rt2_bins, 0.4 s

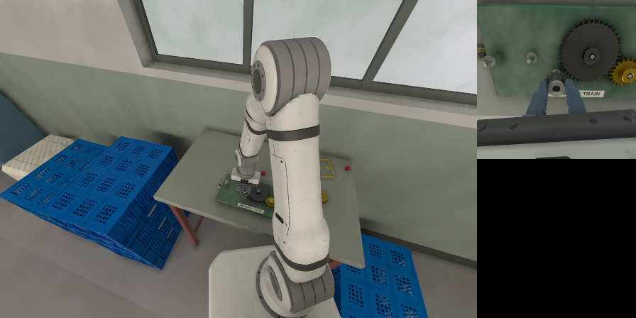R 420 63 78, 0 0 -100, -33 -94 0, 25. Base. Camera 2 141 753, 67 -8 -74, -11 -99 0

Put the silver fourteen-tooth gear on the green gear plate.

0 128 128 126 128 128 132 255 128 128 128
